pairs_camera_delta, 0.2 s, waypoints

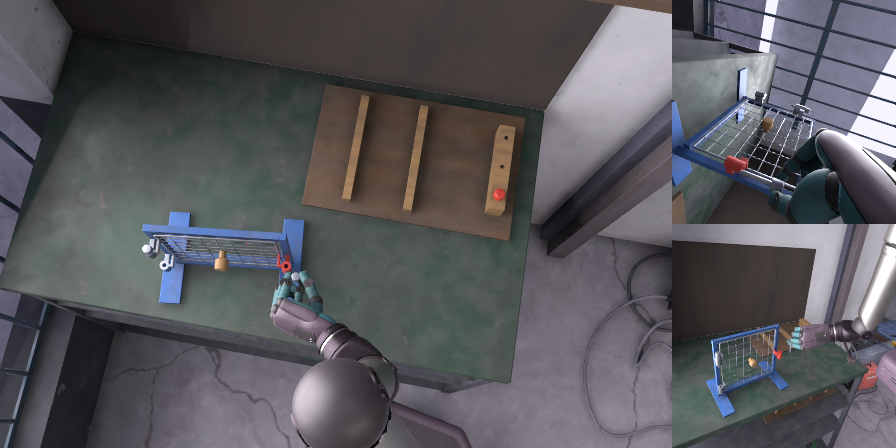R -68 91 1280, -5 -77 64, -100 6 -1, 3, tips 15 34 124, 16 58 126, 6 45 63, -10 43 56, -22 42 51. Base. Camera 2282, 0 -25 -97

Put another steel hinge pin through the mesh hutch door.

position x=-72 y=+13 z=+10 rotation rx=+0.0 ry=+0.0 rz=+0.0 grip=-3 thumb thumb_x=+2 thumb_y=+12 thumb_z=-4 index index_x=+2 index_y=-12 index_z=-4 middle middle_x=+0 middle_y=+0 middle_z=+0 ring ring_x=+0 ring_y=+0 ring_z=+0 little little_x=+0 little_y=+0 little_z=+0 | base forward=+0 left=+0 turn_left=+0.0
